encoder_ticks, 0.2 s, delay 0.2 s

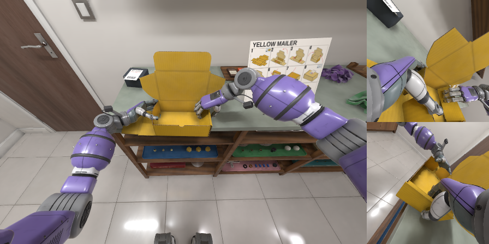R joints 84 40 -62 86 92 -66 -57, 543 -107 902, 13 1 -99, 2 100 1, 33, tips 16 28 124, 21 77 125, 4 77 125, -13 79 121. L joints 43 20 -4 79 99 -59 15, 561 109 926, -7 -100 -5, -99 6 12, 96, tips 19 15 121, 21 -111 122, 4 -109 124, -13 -110 120. Torso joints 438. Base. Head 0 50. Camera 161 0 1316, 64 0 -77, 0 -100 0
3009,2503,1345,3022,3097,1295,1403,33,16,28,124,21,77,125,4,77,125,-13,79,121,2535,2275,2008,2947,3173,1381,2219,96,19,15,121,21,-111,122,4,-109,124,-13,-110,120,438,0,0,2048,2048,2617

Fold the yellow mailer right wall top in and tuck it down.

2961,2557,1342,3152,2929,1442,1414,25,16,31,123,21,71,124,4,73,125,-13,78,121,2535,2273,2009,2943,3175,1380,2211,96,15,15,121,21,-110,122,4,-108,125,-13,-110,120,438,0,0,2048,2048,2617
